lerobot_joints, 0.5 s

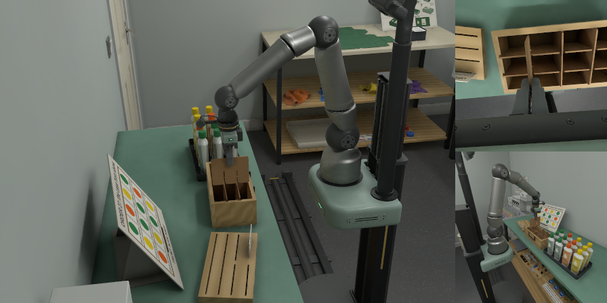R joints -4 8 8 116 -1 57 13, 444 76 213, 0 0 -100, -1 -100 0, 2. Torso joints 503. Base. Camera 582 1543 1032, -8 -88 -47, -99 11 -4
{"j1.pos": -3.7, "j2.pos": 8.1, "j3.pos": 7.5, "j4.pos": 115.6, "j5.pos": -1.2, "j6.pos": 56.5, "j7.pos": 12.5, "grip.pos": 2, "t1.pos": 502.6, "forward.pos": 0.0, "left.pos": 0.0, "turn_left.pos": 0.0}

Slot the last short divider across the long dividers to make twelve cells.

{"j1.pos": -3.7, "j2.pos": 8.8, "j3.pos": 7.5, "j4.pos": 116.9, "j5.pos": -1.3, "j6.pos": 54.4, "j7.pos": 12.6, "grip.pos": 0, "t1.pos": 502.6, "forward.pos": 0.0, "left.pos": 0.0, "turn_left.pos": 0.0}
